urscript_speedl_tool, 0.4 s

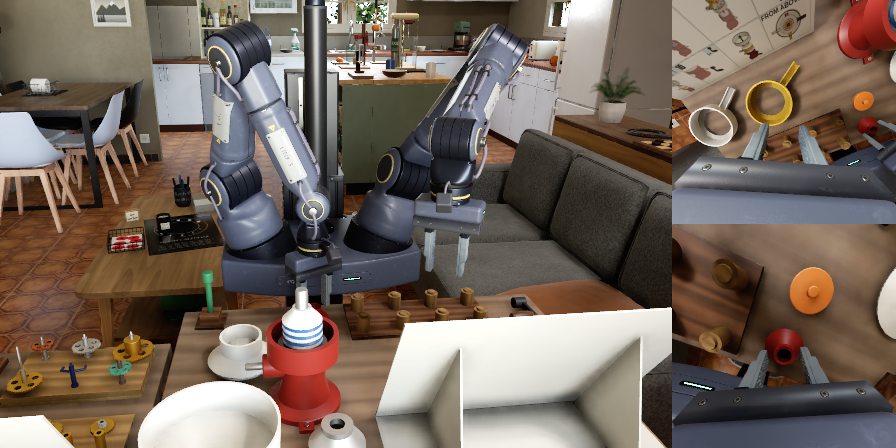R -44 577 1034, 0 100 1, -83 0 -56, 45. L 191 412 870, 0 100 0, -92 0 39, 42. Base. Camera 614, 0 36 93, 100 0 0

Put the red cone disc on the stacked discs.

speedl(in_tool([0.000, 0.002, 0.005, 0.00, 0.02, -0.02]), a=5) # right
rq_move(203) # right
speedl(in_tool([0.000, 0.002, 0.000, 0.00, 0.00, 0.00]), a=5) # left
rq_move(157) # left
set_base([0.000, 0.000, 0.000])
